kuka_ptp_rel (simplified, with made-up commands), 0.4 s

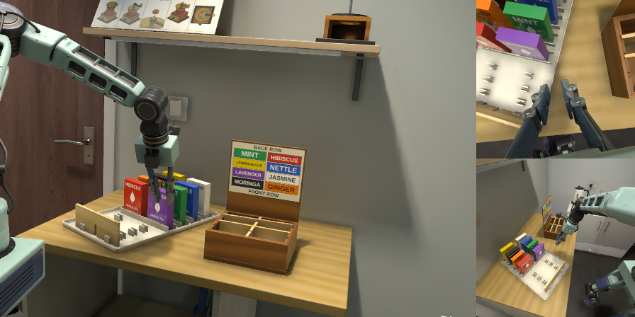R joints -23 47 -81 120 -100 -60 -89, 457 -261 147, 39 -6 -92, -15 -99 0, 23. Torso joints 374. Base. Camera -654 -468 503, 98 1 -21, 3 -100 8

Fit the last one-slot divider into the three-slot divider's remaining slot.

PTP_REL {A1 -0.31, A2 -3.20, A3 2.30, A4 1.14, A5 -2.07, A6 -2.81, A7 -14.70}
